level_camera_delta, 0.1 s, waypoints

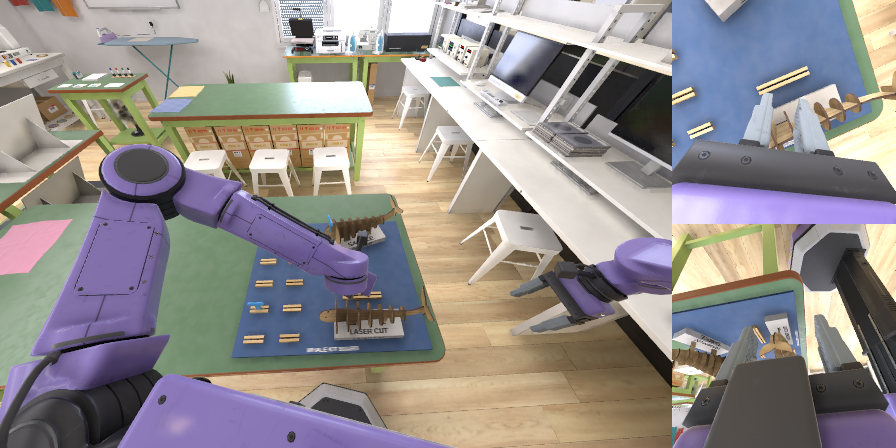R 444 519 193, -42 91 -2, 4 0 -100, 70. L 61 552 282, 21 91 36, 86 1 -50, 28. Base. Camera 762, 0 75 66, 100 0 0

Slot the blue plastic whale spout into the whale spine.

R500500499500501501500 L429515510499524500500 B500500499
